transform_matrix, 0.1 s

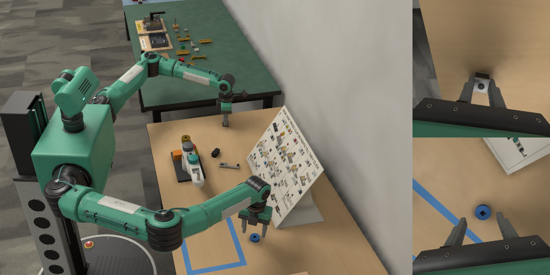R 705 -179 42, 0 0 -100, 96 -27 0, 60. L 588 534 28, 0 0 -100, 7 -100 0, 27. Base. Camera 607 -1343 1325, -5 80 -60, 100 5 -1
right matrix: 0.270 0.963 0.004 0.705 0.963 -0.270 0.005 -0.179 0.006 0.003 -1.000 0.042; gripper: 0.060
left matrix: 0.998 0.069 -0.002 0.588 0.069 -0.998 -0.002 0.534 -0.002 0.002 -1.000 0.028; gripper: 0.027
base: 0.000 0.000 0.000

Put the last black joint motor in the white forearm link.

right matrix: 0.270 0.963 0.004 0.705 0.963 -0.270 0.006 -0.179 0.007 0.002 -1.000 0.042
left matrix: 0.998 0.069 -0.001 0.588 0.069 -0.998 -0.001 0.533 -0.001 0.001 -1.000 0.038; gripper: 0.000
